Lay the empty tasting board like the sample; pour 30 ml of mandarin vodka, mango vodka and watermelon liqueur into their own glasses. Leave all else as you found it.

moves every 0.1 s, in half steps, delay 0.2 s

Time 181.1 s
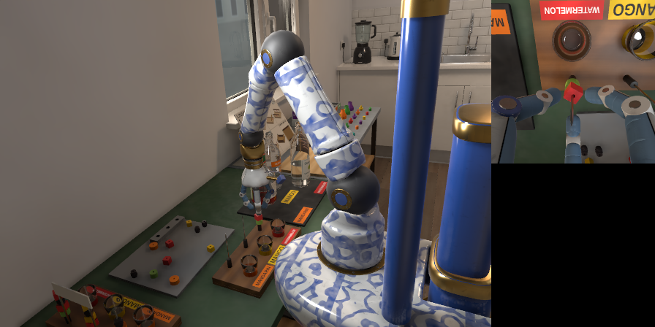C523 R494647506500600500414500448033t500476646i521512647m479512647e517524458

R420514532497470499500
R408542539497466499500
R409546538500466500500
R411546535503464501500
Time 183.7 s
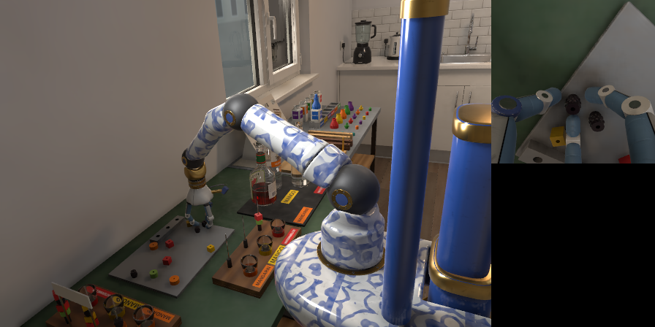C523 R445671524500600500462500408033t500476646i521512647m479512647e491560476

Rt500504501i495497500m505497500
Rt500505500i495497500m505497500
Rt500506500i495497500m505497500
Rt500506500i495497500m505497500
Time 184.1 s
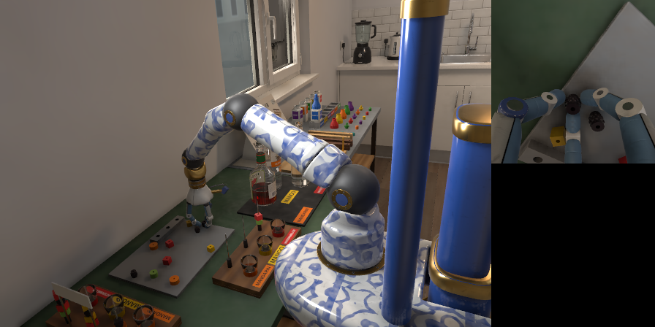C523 R445671524500600500462500408020t500482647i515509647m485509647e491560476

Rt500503498i496498497m504497497
Rt500505497i493496496m507496496
hold
R502488499i494497497m506497497
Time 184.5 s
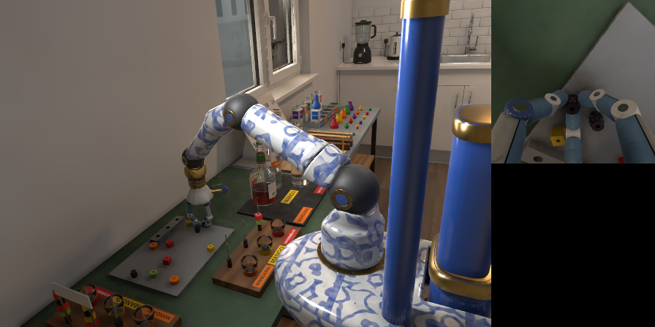C523 R445671524500600500462500408015t500484647i513508647m487507647e491560476

R508466497500502500500t500504498
R524450490500508500500
R548442481500520500500
R565442475498528501500
